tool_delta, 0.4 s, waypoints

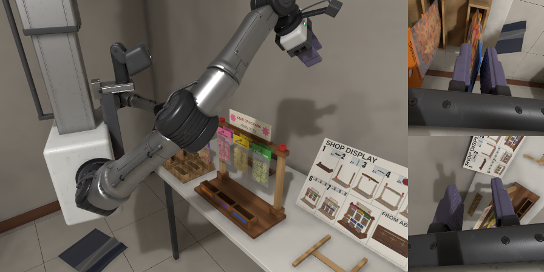R 266 141 737, 67 71 23, -23 49 -84, 38. L -209 653 1279, 0 100 0, -81 0 -59, 16. Camera 801, -2 44 90, 100 4 0

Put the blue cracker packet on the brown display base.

L500500500500500500484
